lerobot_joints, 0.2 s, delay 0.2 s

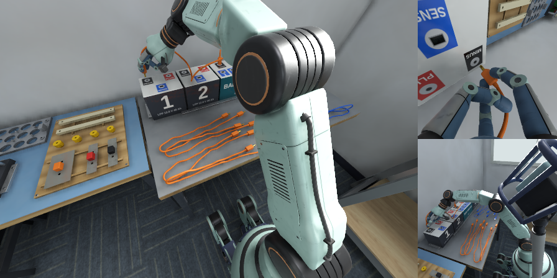R joints -3 21 61 45 60 -66, 679 182 175, 41 63 -66, 41 52 75, 21, tips 0 29 102, 13 6 149, -13 1 148. Torso joints 34. Base. Camera 87 180 448, 54 -24 -81, -41 -91 0
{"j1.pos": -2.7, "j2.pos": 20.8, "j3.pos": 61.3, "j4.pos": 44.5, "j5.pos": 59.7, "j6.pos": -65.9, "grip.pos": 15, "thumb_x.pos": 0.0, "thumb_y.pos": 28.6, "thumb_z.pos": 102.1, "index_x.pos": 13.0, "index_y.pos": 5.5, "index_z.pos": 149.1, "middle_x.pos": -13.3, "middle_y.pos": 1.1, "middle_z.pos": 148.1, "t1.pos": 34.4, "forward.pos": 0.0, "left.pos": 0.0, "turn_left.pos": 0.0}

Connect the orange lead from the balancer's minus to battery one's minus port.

{"j1.pos": -5.2, "j2.pos": 18.8, "j3.pos": 64.9, "j4.pos": 37.5, "j5.pos": 54.2, "j6.pos": -66.2, "grip.pos": 5, "thumb_x.pos": 0.0, "thumb_y.pos": 28.6, "thumb_z.pos": 102.2, "index_x.pos": -2.5, "index_y.pos": 0.1, "index_z.pos": 141.8, "middle_x.pos": 2.9, "middle_y.pos": 1.9, "middle_z.pos": 141.4, "t1.pos": 34.4, "forward.pos": -0.1, "left.pos": -0.1, "turn_left.pos": 0.0}
